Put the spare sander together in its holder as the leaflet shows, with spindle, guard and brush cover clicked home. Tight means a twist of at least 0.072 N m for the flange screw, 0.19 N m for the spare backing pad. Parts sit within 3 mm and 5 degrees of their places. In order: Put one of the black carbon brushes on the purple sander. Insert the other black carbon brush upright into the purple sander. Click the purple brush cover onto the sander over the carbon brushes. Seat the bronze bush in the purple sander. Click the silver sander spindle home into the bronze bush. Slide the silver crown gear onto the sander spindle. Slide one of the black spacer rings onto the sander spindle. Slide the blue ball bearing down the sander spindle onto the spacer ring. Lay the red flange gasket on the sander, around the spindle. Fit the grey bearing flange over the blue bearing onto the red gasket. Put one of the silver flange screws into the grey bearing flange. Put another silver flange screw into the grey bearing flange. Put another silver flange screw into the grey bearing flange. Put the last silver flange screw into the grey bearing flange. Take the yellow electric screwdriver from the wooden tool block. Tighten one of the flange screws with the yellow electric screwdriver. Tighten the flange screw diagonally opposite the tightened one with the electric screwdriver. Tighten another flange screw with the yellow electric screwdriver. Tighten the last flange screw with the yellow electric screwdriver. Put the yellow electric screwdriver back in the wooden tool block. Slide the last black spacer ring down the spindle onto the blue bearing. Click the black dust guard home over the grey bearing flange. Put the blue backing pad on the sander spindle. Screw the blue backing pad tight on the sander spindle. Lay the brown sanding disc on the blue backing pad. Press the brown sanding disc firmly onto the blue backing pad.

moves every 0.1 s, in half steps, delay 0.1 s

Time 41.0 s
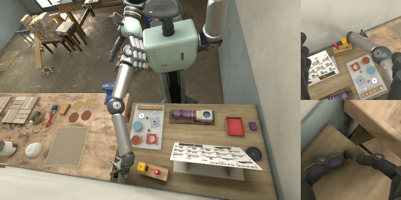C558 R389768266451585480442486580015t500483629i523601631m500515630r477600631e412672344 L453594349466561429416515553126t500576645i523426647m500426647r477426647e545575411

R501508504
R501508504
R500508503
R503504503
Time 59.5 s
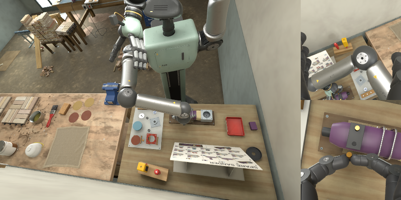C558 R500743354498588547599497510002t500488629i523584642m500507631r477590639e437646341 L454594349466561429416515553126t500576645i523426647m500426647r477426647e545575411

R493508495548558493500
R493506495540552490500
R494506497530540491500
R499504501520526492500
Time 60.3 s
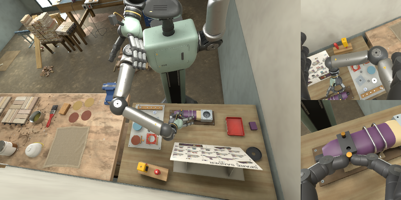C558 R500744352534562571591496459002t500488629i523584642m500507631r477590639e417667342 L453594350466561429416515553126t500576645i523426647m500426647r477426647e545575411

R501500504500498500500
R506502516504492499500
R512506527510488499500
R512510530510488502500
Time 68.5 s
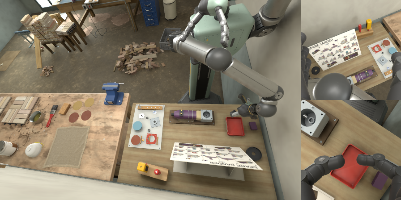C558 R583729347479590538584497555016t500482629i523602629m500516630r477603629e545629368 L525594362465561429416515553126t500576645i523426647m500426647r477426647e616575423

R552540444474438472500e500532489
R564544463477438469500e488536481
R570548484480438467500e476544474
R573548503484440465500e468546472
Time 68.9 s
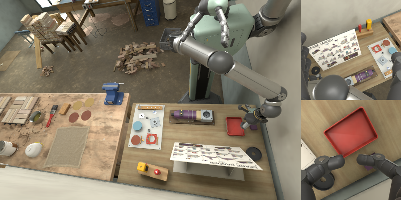C558 R592736334485598515556496583016t500482629i523602629m500516630r477603629e546635366 L525594362465561429416514553126t500576645i523426647m500426647r477426647e616575423

R573554514489442464500e471546475
R571558521493446466500e479548481
R559560522495456472500e485558484
R543558520498466477500e488558487
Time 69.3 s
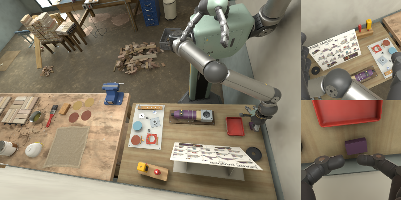C558 R610749334509600503509496600016t500482629i523602629m500516630r477603629e541644361 L525594362465561429416515553126t500576645i523426647m500426647r477426647e616575423

R522544512501480486500
R507530507500490492500
R503514506
R498502504499498499500
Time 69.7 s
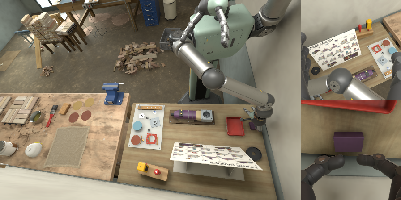C558 R617759337520598505491496599016t500482629i523602629m500516630r477603629e540653360 L525594362465561429416514553126t500576645i523426647m500426647r477426647e616575423

R500498503
hold
hold
Rt500494506m500507506
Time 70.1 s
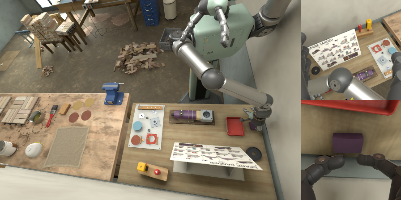C558 R617760337520598505490497599016t500482629i523602629m500516630r477603629e540654360 L525594362465561429416515553126t500576645i523426647m500426647r477426647e616575423

Rt500476516m500524516
Rt500457517m500540517
Rt500451511m500546511
Rt500462502
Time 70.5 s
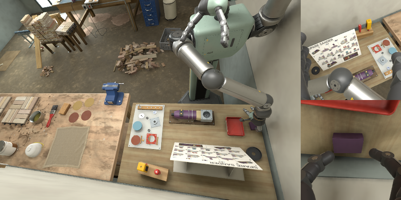C558 R617760337520598505490497599070t500456646i523602629m500544647r477603629e540654360 L525594362465561429416515553126t500576645i523426647m500426647r477426647e616575423

Rt500476498m500522498
Rt500489497
hold
Rt500500499m500500499
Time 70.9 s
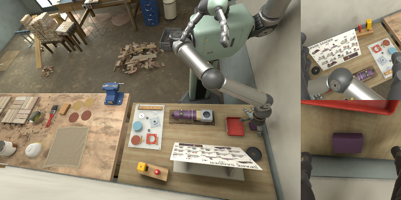C558 R617760337520598505490497599126t500426646i523602629m500572647r477603629e540654360 L525594362465561429416515553126t500576645i523426647m500426647r477426647e616575423

R499500501t500504500m500495500
R499502501t500507500m500492500
R500504503500502500500t500510500m500490500
R501504501500504500500t500511499m500489499
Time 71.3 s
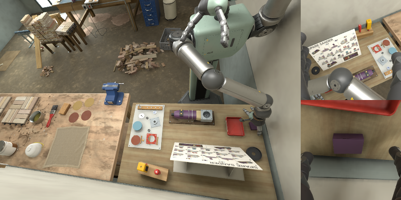C558 R617760337520598505490497599118t500431645i523602629m500567647r477603629e540654359 L525594362465561429416515553126t500576645i523426647m500426647r477426647e616575423

R501506501501506499500t500509499m500490499
R501506501501506499500t500507500m500490500
R501506501500506500500t500506500m500490500
R501506501500506500500t500506500m500489500
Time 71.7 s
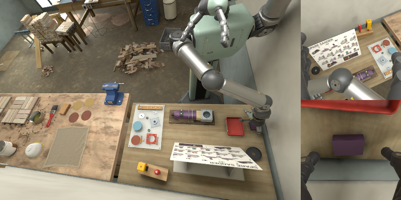C558 R617762337521598505494496600096t500441645i523602629m500554647r477603629e540656359 L525594362465561429416515553126t500576645i523426647m500426647r477426647e616575423

R501506501500506500500t500507500m500495500
R501506501500508500500t500508500m500495500
R501506501500506500500t500509500m500496500
R500506500500504500500t500509500
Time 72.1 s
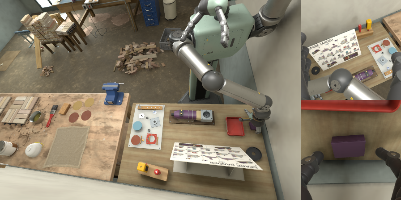C558 R618763337521598504499496600081t500448645i523602629m500546647r477603629e540657360 L525594362465561429416515553126t500576645i523426647m500426647r477426647e616575423

R500506500t500504500i500498501m500488499r500499501
R500506503t500497500i500501500m500499500r500499500
R500506503t500499499
R499506501t500503500
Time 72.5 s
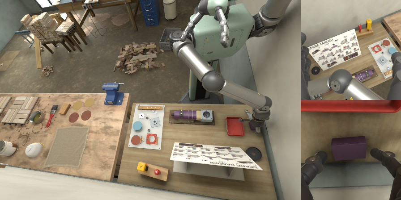C558 R618765337521598504500496600068t500452645i523601630m500538646r477602629e541659360 L525594362465561429416515553126t500576645i523426647m500426647r477426647e616575423

R499504501r500502498
R499504501r500502498
R500504503t500502500e500516500
R500504503e497520500
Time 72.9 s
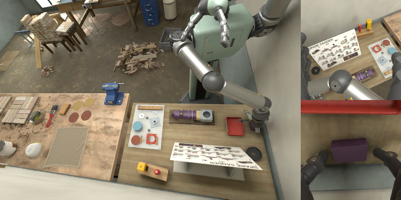C558 R618767336521598504500496600070t500455645i523603629m500543647r477598633e541660360 L525594362465561429416515553126t500576645i523426647m500426647r477426647e616575423

R499502501r500505495
R499500501
R500500503
hold
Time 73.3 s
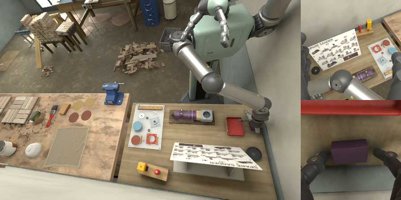C558 R618767336521598504500496600070t500455645i523603629m500543647r477598633e541662360 L525594362465561429416514553126t500576645i523426647m500426647r477426647e616575423

hold
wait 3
R497498500
hold
hold
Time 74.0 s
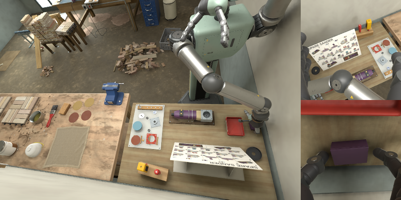C558 R618767336521598504500496600070t500455645i523603629m500543647r477598633e541662360 L525594362465561429416515553126t500576645i523426647m500426647r477426647e616575423

hold
R501500504499502499500t500503500m500496500
Rt500505500m500495500
Rm500495500
R500498503t500505500m500495500
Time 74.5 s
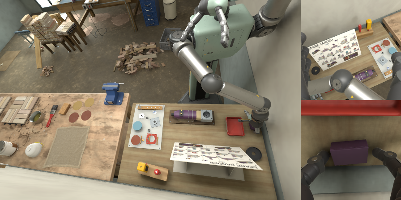C558 R618768337521598503501496600066t500457645i523603629m500540647r477598633e540662360 L525594362465561429416514553126t500576645i523426647m500426647r477426647e616575423

Rt500505500m500495500
Rt500505500m500495500
Rt500505500m500495500
Rt500505500m500495500
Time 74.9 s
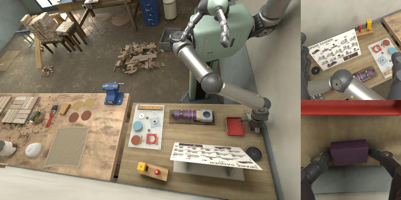C558 R618768337521598503501496600055t500462645i523603629m500535647r477598633e540662360 L525594362465561429416514553126t500576645i523426647m500426647r477426647e616575423

Rt500501500m500499500
Rt500511498i500497503m500484497r500503497
Rt500521494i500494505m500468489r500501500
Rt500529490i500494505m500458482r500497502
Rt500528491i500494505m500460483r500495504
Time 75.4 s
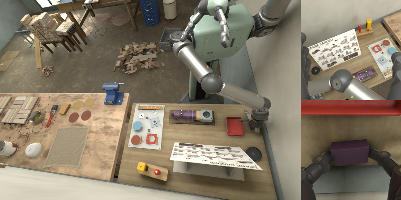C558 R618768337521598503501496600049t500465645i523601631m500532646r477597634e540662360 L525594362465561429416515553126t500576645i523426647m500426647r477426647e616575423

Rt500529490i500494505m500458482r500494505
Rt500529491i500494505r500493505
Ri500493505
Rt500528491i500493504
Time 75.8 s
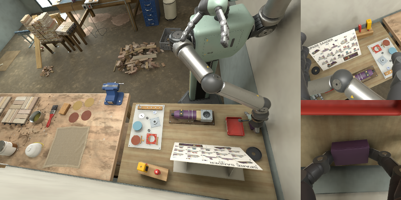C558 R618768337521598503501496600048t500466644i523593637m500532646r477591639e540662360 L525594362465561429416515553126t500576645i523426647m500426647r477426647e616575423

Rr500496502
R499494501i500495503r500496502
R497474503i500493504r500496502
R488452505i500493504r500495502
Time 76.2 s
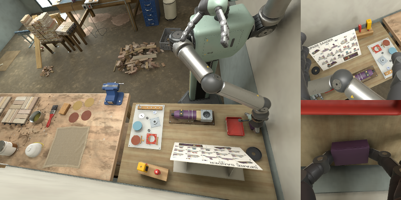C558 R618767337521598503501496600048t500466644i523587641m500532646r477586641e540662360 L525594362465561429416514553126t500576645i523426647m500426647r477426647e616575423

R460438510
R429434517500502500500r500495502
R407442523r500496502
R396456526501502501500
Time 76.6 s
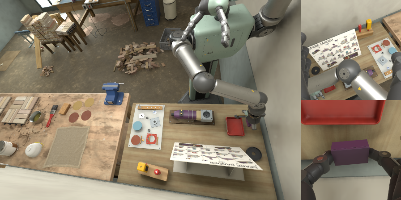C558 R607754339522598502502497600048t500466644i523580644m500532646r477580644e529653356 L525594362465561429416514553126t500576645i523426647m500426647r477426647e616575423

R389464527501502501500e391464492
R387468528501504501500e388466500
R389474530e391470509
R386478530501502501500
